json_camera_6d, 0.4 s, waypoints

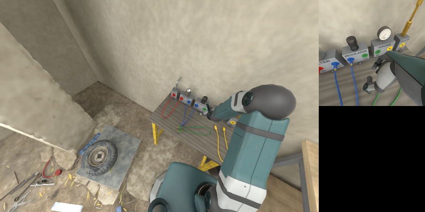R 347 63 866, -44 10 89, 89 -1 45, 14, tips 17 26 107, 17 68 108, 6 44 74. Base. Camera 856, 0 -61 -79
{"arm": {"position": [0.347, 0.063, 0.866], "rotation": [-0.059, -0.995, 0.084, 0.894, -0.015, 0.448], "gripper": 0.014, "thumb": [0.017, 0.026, 0.107], "index": [0.017, 0.068, 0.108], "middle": [0.006, 0.044, 0.074]}, "base": [0.000, 0.000, 0.000]}

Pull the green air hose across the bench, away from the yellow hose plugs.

{"arm": {"position": [0.399, 0.107, 0.847], "rotation": [-0.519, -0.833, 0.192, 0.806, -0.402, 0.435], "gripper": 0.013, "thumb": [0.017, 0.026, 0.105], "index": [0.017, 0.064, 0.107], "middle": [0.006, 0.044, 0.075]}, "base": [0.000, 0.000, 0.000]}
